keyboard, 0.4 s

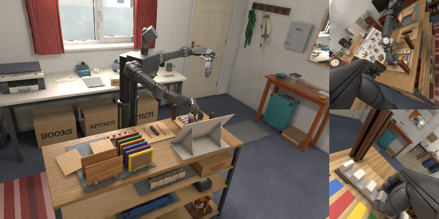R 369 1037 1747, -1 100 0, 82 1 57, 17, tips 13 22 104, 17 53 105, 4 52 105, -10 51 102, -23 51 92. L 445 738 2060, 0 100 0, 18 0 98, 81, tips 13 10 103, 18 -89 104, 3 -90 105, -11 -90 102, -24 -88 86. Base. Camera 1079, 4 48 87, 100 -9 0

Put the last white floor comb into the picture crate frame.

R> d1 f3 w1 x14
